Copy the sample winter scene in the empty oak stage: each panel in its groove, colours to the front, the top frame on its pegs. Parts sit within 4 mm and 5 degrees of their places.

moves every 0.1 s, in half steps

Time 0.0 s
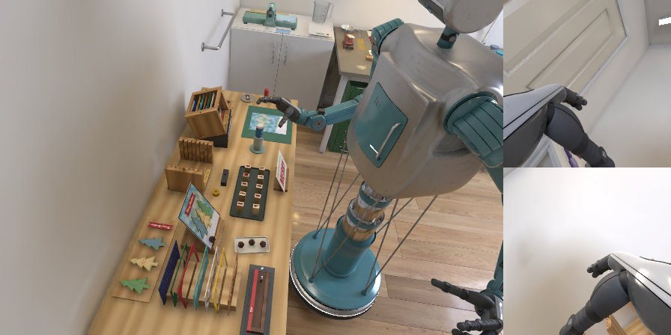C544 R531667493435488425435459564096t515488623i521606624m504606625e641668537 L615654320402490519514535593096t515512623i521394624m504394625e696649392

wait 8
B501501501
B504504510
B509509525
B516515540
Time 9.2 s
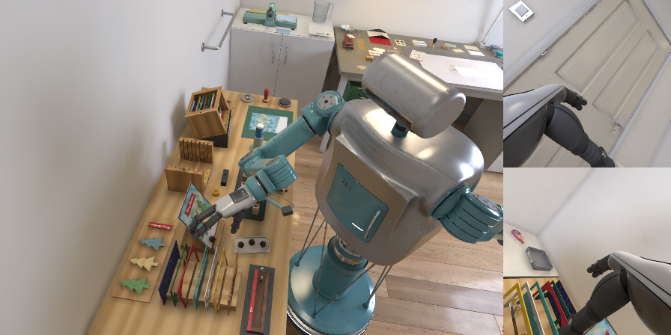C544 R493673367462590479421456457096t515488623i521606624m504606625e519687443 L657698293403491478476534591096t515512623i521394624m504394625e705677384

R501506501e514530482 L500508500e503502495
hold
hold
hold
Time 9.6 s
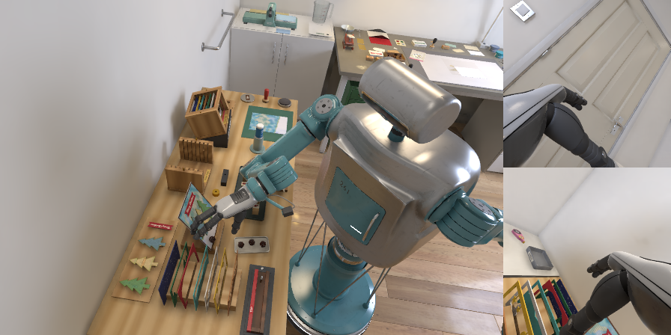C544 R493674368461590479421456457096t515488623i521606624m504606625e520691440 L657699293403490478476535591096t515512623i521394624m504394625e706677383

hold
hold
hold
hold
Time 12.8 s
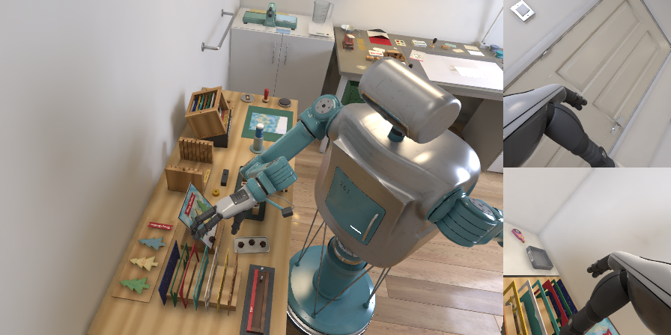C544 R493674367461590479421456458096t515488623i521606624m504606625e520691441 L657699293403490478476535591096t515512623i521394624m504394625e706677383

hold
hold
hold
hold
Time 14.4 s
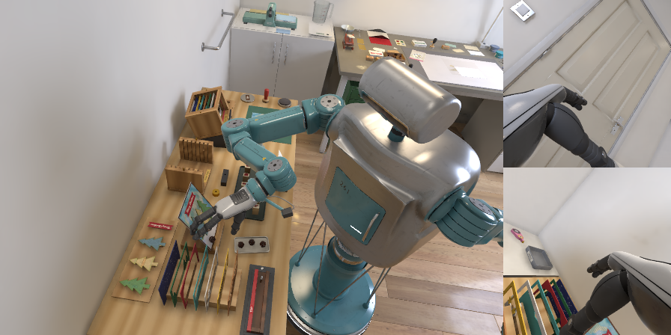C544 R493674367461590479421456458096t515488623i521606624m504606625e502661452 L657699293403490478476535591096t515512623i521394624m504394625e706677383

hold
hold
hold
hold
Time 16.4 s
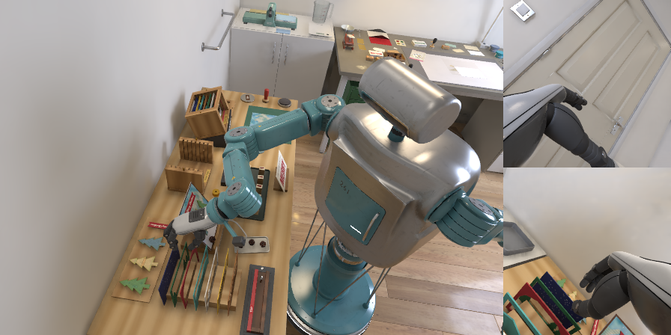C544 R471683362477597496403477493023t515526625i521564626m504565625e506660437 L657699293403490478476535591096t515512623i521394624m504394625e706677383

R464516490502520490500t500503499i500495499m500497499
R465518491502520490500t501513496i499488497m500492498
R469522493502520490500t500500499i500499500m500499500
R476524494500516492500t501510497i500495498m500498499
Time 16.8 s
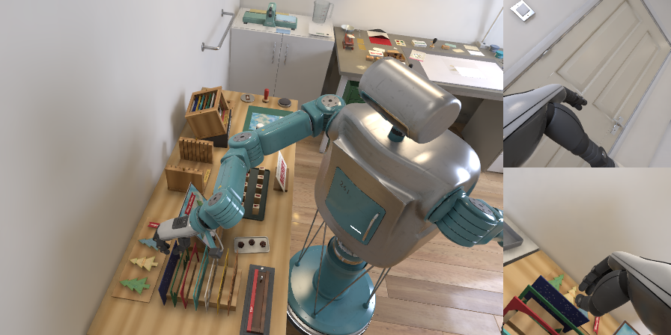C544 R464687361485599501401485508006t516536622i520555624m504559624e510658429 L657699293403490478476535591096t515512623i521394624m504394625e706677383

R483524496500508494500t499495502i501506501m500502501
R487524498499502496500t500500501i500500499m500499500
R493524498t500506498i500496498m500496499
R496526498500500497500t500498501i500503501m500501500
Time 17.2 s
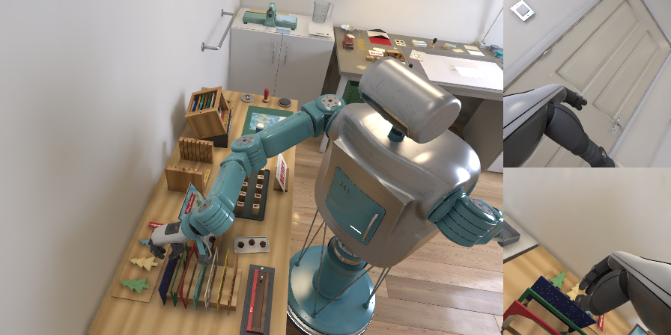C544 R461693360489599501401489512007t516536623i521557624m504559625e512658427 L657699293403490478476535591096t515512623i521394624m504394625e706677383

R497524500500500497500m500502501
R497514500
R499506501
hold
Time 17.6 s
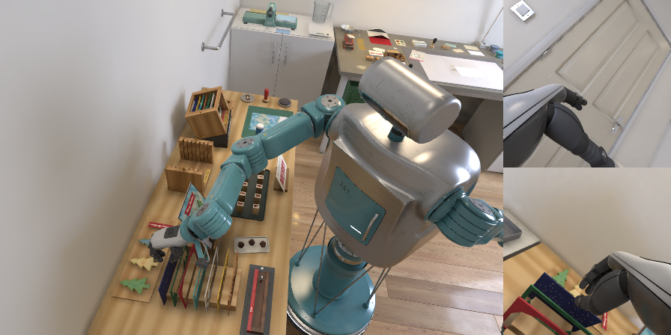C544 R461696360490600501401490512013t515533624i521561625m504561625e512660426 L657699293403490478476535591096t515512623i521394624m504394625e706677383

Rt500499500
hold
R500502500
R499508499500502500500
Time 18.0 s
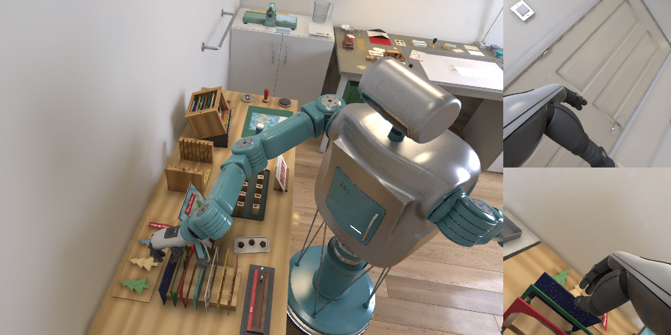C544 R461696360490600501401490512014t515532624i521561625m504561625e512660426 L657699293403490478476535591096t515512623i521394624m504394625e706677383

R499518499
R499524499500502500500
R501522499
R504518499
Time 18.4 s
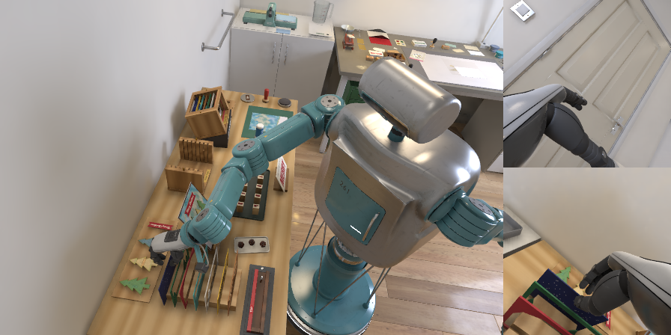C544 R461700360490600501401490513014t515532624i521561625m504561625e513662426 L657699293403490478476535591096t515512623i521394624m504394625e706677383

R504514499
hold
hold
hold
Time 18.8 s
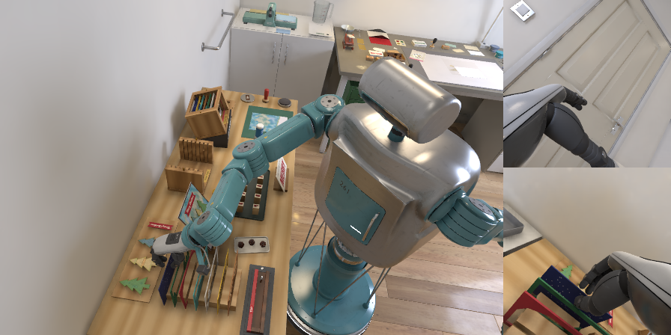C544 R461702360490600501401490513014t515532624i521561625m504561625e513663426 L657699293403490478476535591096t515512623i521394624m504394625e706677383

hold
hold
Rt500505500i500495500m500495500
hold
Ri500495500m500494500
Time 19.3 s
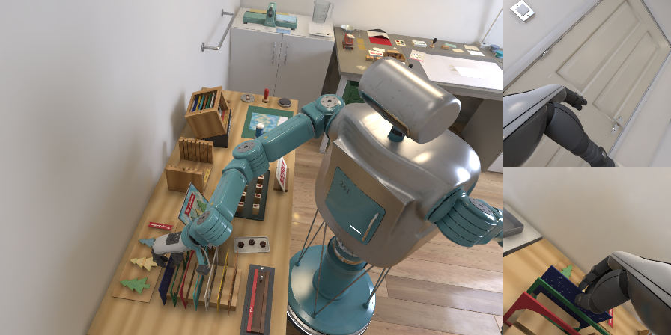C544 R461702359490600501401490513006t515536624i521557625m504557626e513663426 L657699293403490478476535591096t515512623i521394624m504394625e706677383

Rt500504500i500495500m500494500
Rt500504500i500495500m500494500
Rt500504500i500495500
R500490500t500502499i500498499m500498499
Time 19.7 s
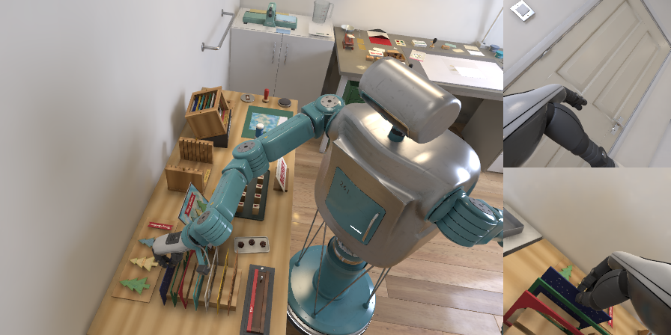C544 R461702359490600501401490513000t515538625i521553626m504553626e513662426 L657699293403490478476535591096t515512623i521394624m504394625e706677383

R500474500t501509496i499495497m500497497
R500454500t501516493i499491495m500495496
R501436501t502518493i499490496m500494497e490462501
R500420500t502516494
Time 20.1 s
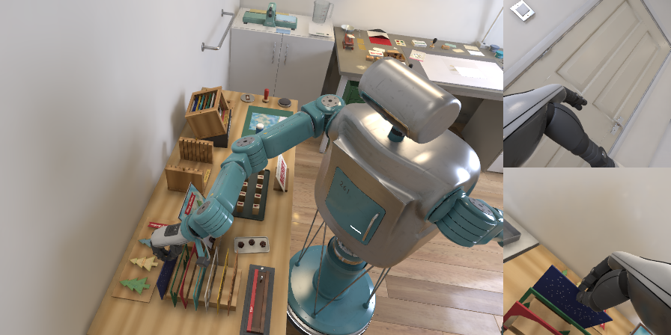C544 R461691360490599501401490513000t515540623i521552625m504552625e512658426 L657699293403490478476535591096t515512623i521394624m504394625e706677383

R499406501i499490496
R500410500m501494497
R500428500
R501456499
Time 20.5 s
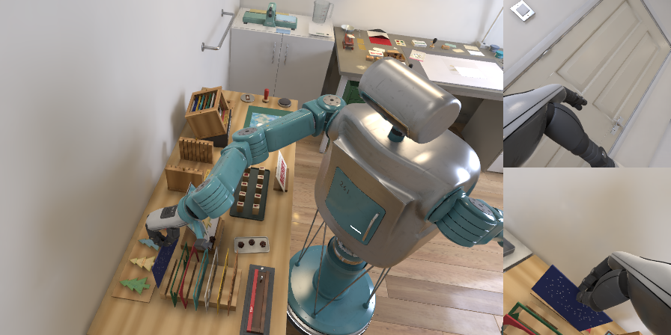C544 R461674360490600501401490513000t515540624i520552625m504552625e512648424 L657699293403490478476535591096t515512623i521394624m504394625e706677383

R500480500
hold
hold
hold
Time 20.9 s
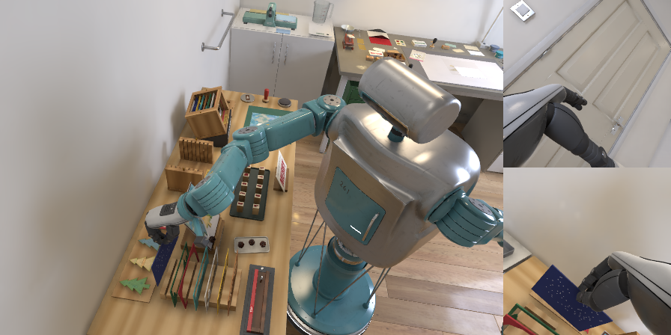C544 R461673360490600501401490513000t515540624i520552625m504552625e512647424 L657699293403490478476535591096t515512623i521394624m504394625e706677383

hold
hold
hold
hold
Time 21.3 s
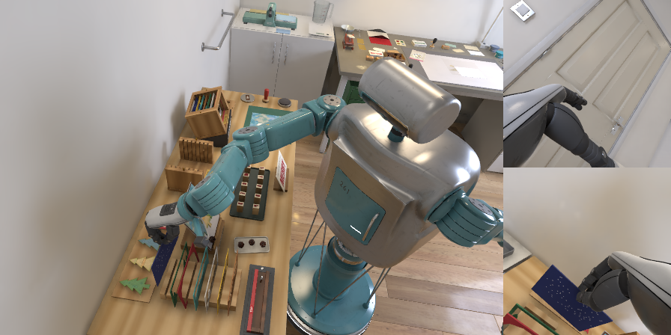C544 R461673360490600501401490513000t515540624i520552625m504552625e512647424 L657699293403490478476535591096t515512623i521394624m504394625e706677383

hold
hold
hold
hold
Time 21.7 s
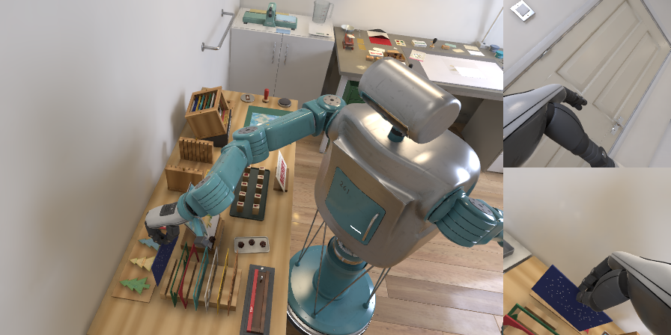C544 R461673360490600501401490513000t515540624i520552625m504552625e512647424 L657699293403490478476535591096t515512623i521394624m504394625e706677383

hold
hold
hold
hold
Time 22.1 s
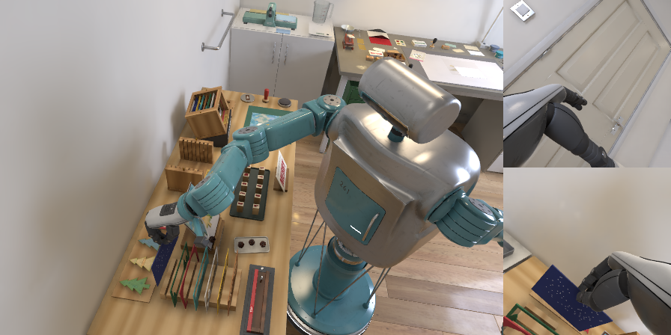C544 R461673360490600501401490513000t515540624i520552625m504552625e512647424 L657699293403490478476535591096t515512623i521394624m504394625e706677383

hold
Rt501516494
hold
hold
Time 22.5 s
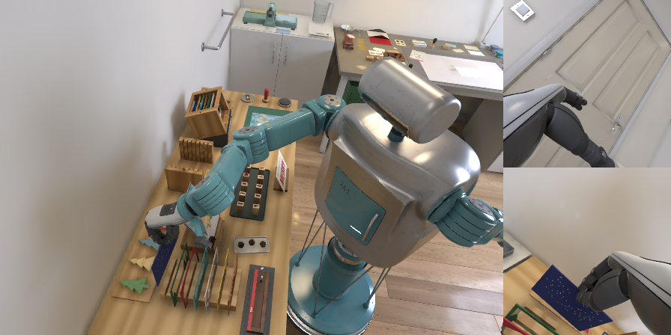C544 R461673360490600501401490513000t515540624i520552625m504552625e512647424 L657699293403490478476535591096t515512623i521394624m504394625e706677383

hold
hold
hold
R498472504501500507500
